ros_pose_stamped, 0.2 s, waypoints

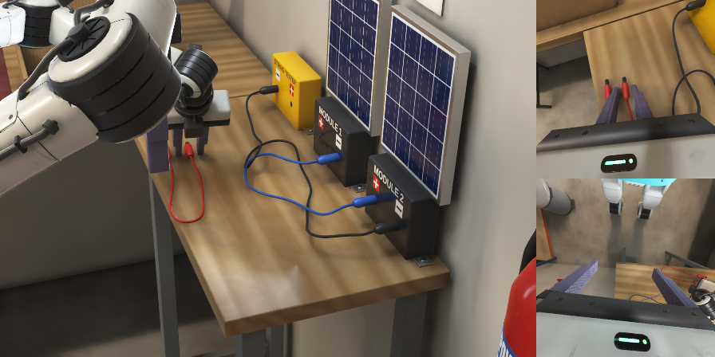R 373 3 285, 0 0 -100, 0 100 0, 128. L 499 438 21, 5 56 -82, 100 -9 0, 30. Camera 260 -918 767, 24 83 -51, 96 -27 1
right_pose: {position: {x: 0.3728, y: 0.0032, z: 0.2848}, orientation: {x: 0.000, y: 1.000, z: 0.000, w: 0.000}}
right_gripper: {position: 0.1280}
left_pose: {position: {x: 0.4986, y: 0.4379, z: 0.0206}, orientation: {x: -0.706, y: -0.643, z: -0.217, w: 0.201}}
left_gripper: {position: 0.0296}

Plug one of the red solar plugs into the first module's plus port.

right_pose: {position: {x: 0.3728, y: 0.0032, z: 0.2849}, orientation: {x: 0.000, y: 1.000, z: 0.000, w: 0.000}}
left_pose: {position: {x: 0.4984, y: 0.4370, z: 0.0176}, orientation: {x: -0.706, y: -0.643, z: -0.218, w: 0.200}}
